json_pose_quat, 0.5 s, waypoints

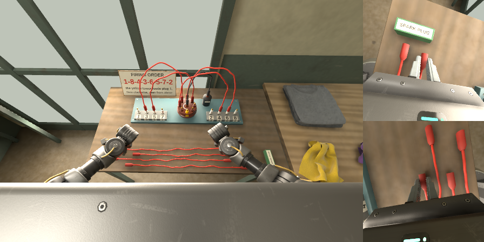R 406 -251 21, 0 -42 -91, -100 1 -1, 16. L 401 342 21, 0 50 -87, 100 2 1, 16. Base. Head 0 60. Camera 117 0 818, 50 0 -87, 0 -100 0
{"right": {"position": [0.406, -0.251, 0.021], "rotation": [0.150, 0.685, -0.696, 0.156], "gripper": 0.016}, "left": {"position": [0.401, 0.342, 0.021], "rotation": [0.180, -0.675, -0.691, -0.184], "gripper": 0.016}, "base": [0.000, 0.000, 0.000], "head": [-0.001, 1.048]}

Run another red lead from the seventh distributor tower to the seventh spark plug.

{"right": {"position": [0.457, -0.252, 0.082], "rotation": [-0.014, 0.514, -0.833, 0.204], "gripper": 0.000}, "left": {"position": [0.445, 0.329, 0.078], "rotation": [0.016, -0.495, -0.836, -0.237], "gripper": 0.000}}
